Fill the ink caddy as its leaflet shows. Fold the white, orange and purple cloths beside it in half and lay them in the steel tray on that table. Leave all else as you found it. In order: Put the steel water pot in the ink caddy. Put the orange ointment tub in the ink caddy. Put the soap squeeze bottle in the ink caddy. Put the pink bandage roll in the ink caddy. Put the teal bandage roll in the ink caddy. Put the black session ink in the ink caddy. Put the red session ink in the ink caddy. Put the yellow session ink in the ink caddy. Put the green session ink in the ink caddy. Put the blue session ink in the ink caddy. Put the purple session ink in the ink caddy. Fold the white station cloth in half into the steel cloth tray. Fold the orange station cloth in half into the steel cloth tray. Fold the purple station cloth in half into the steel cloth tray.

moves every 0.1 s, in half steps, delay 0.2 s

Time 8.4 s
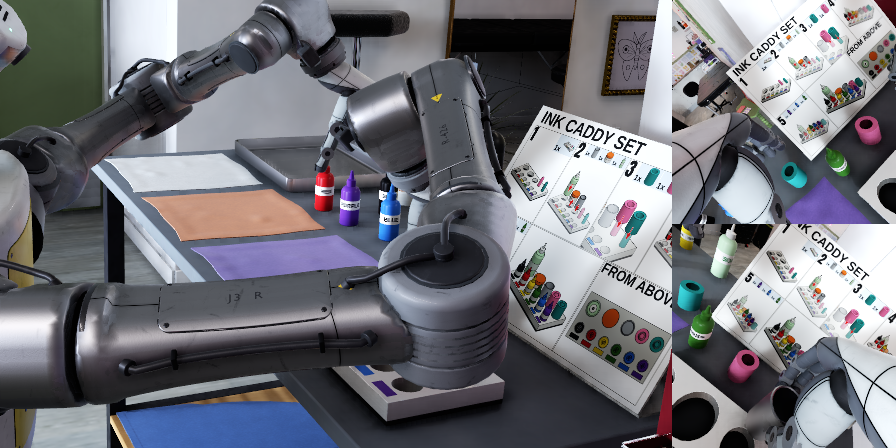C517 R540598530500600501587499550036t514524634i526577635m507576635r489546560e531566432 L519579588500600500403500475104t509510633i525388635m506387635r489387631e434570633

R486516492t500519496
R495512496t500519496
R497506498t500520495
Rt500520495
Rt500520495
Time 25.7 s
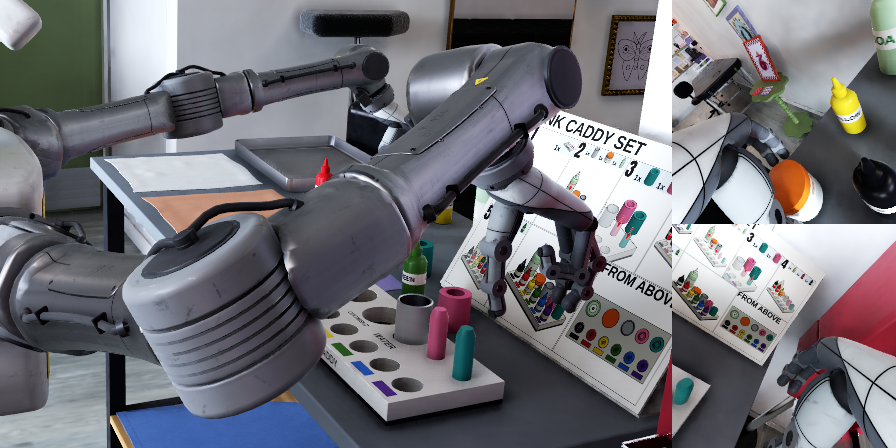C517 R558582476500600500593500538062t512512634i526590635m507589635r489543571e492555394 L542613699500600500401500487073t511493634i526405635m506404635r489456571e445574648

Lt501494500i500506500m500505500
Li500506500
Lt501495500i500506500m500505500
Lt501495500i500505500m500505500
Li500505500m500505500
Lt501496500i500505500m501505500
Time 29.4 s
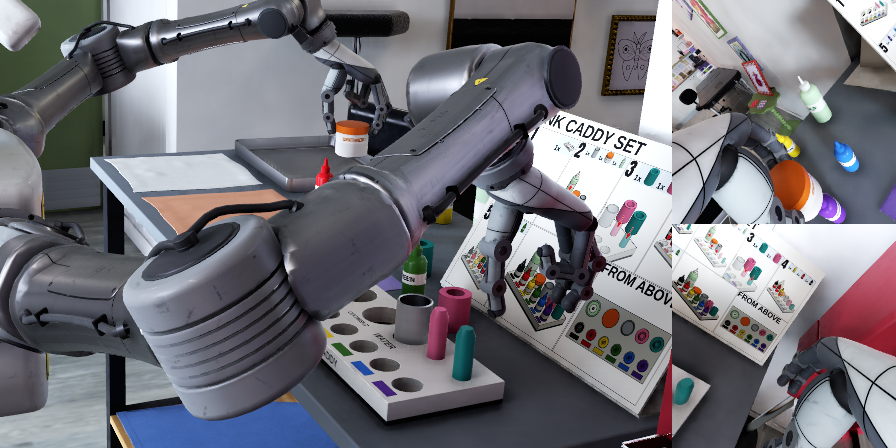C517 R558582476500600500593500538062t512512634i526590635m507589635r489543571e492556394 L514582659501600501401501487050t513483634i526417635m506417635r489454560e405561665

L495500404t500479496
L499500402t500479496
L506500402t500479496
L508502403t500479496
L511502403t500479496e556490479
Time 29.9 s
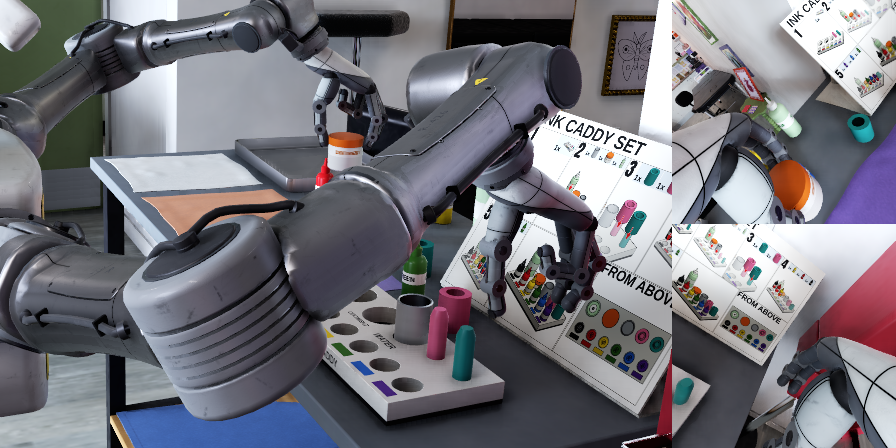C517 R558582476500600500593500538062t512512634i526590635m507589635r489543571e493556394 L512582631500600500401501487050t513483634i526417635m506417635r489454560e411559663

L511502406t499479496e554488478
L511502406t499479496m501510497
L511504406t499479496
L512502404t499479496m500510498
L512502404t499479496
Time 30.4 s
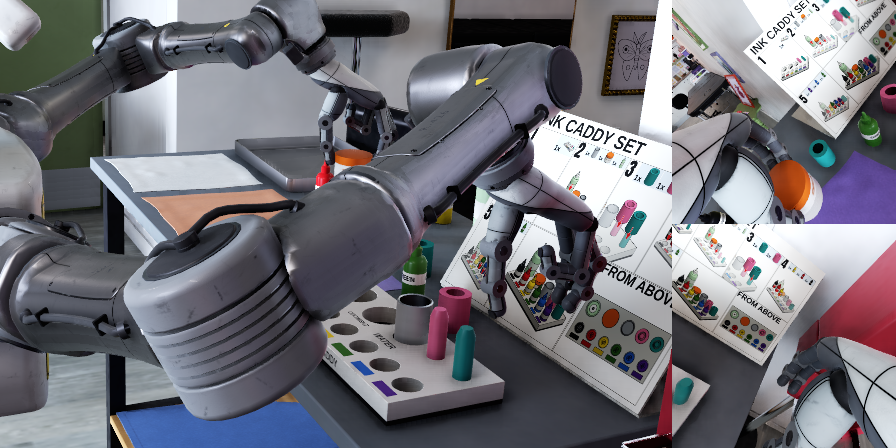C517 R558582476500600500593500538062t512512634i526590635m507589635r489543571e493555394 L515583609500600500401500487050t513483634i526417635m507417635r489454560e422557659

L510504404t499479496
L508502406t499479496
L511502406t499479496
L511502406t499479496e564488445
L511506406t499479496e562488441
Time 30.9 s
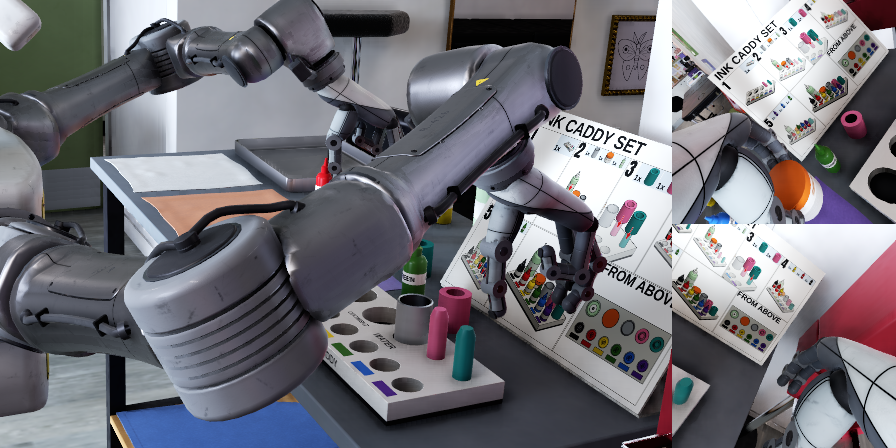C517 R558582476500600500593500538062t512512634i526590635m507589635r489543571e493555394 L519584581500600500401500487050t513483634i526417635m507417635r489454560e442555646

L513508407t499479496e559490439
L513518410t499479496
L515528414t499479496
L515536424t499479496
L515542436t499479496
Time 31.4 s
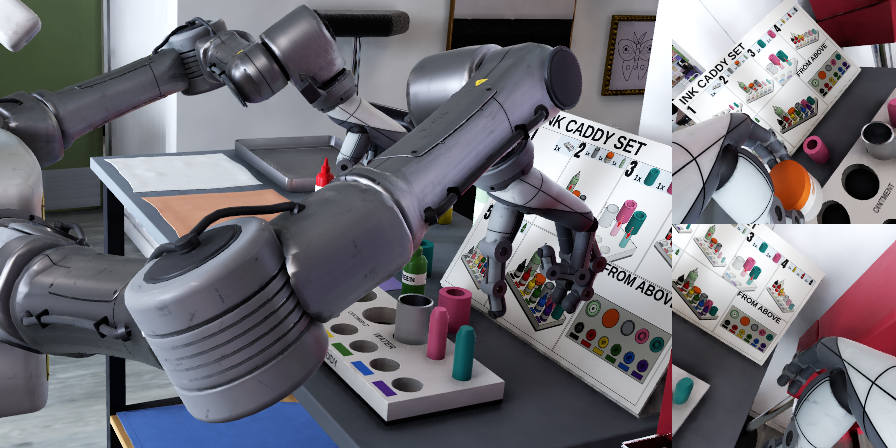C517 R558582476500600500593500538062t512512634i526590635m507589635r489543571e493556394 L524588557500600500401500487050t513483634i526417635m507417635r489454560e457553630

L511544453t499479496
L506546469t499479496
L501542486t499479496
L498536496t499479496
L497524500t499479496
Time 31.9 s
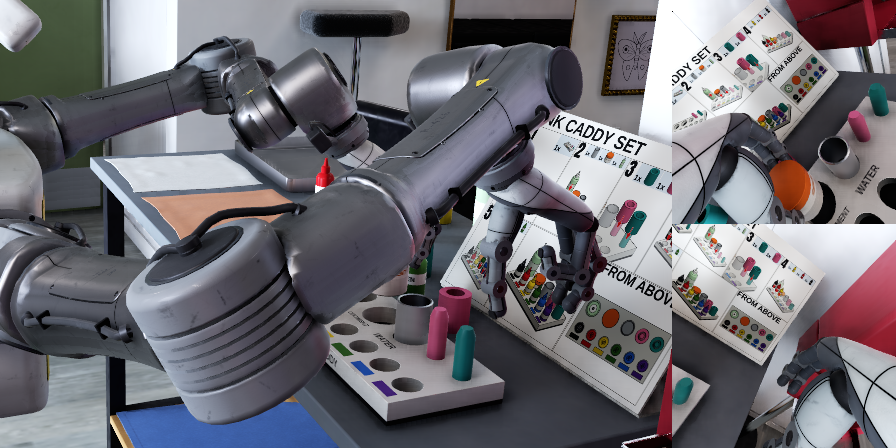C517 R558582476500600500593500538062t512512634i526590635m507589635r489543571e493556394 L527598544500600500401500487050t513483634i526417635m507417635r489454560e465558622

L497516500t499479496
Lt499479496
Lt499479496
Lt499479496
Lt499479496
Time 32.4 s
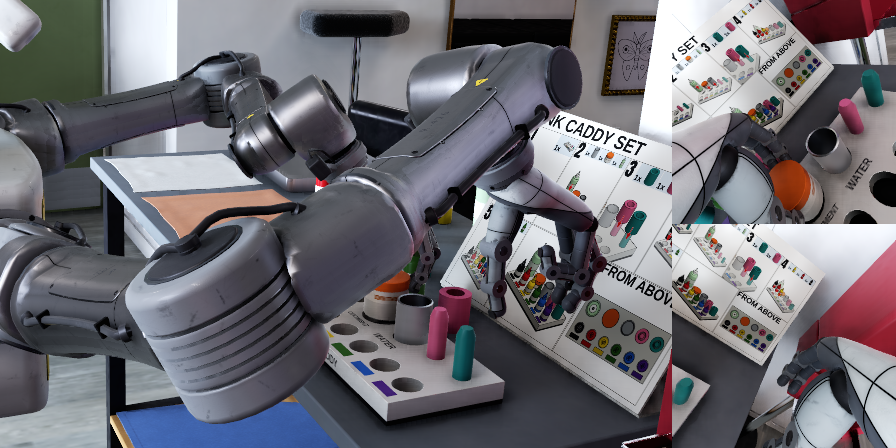C517 R558582476500600500593500538062t512512634i526590635m507589635r489543571e493556394 L527605543500600500401500487050t513483634i526417635m507417635r489454560e466562622

L498498503t499479496
Lt499479496
L498498503t499479496
L499498504t499479496
Lt499479496
L498498503t499479496
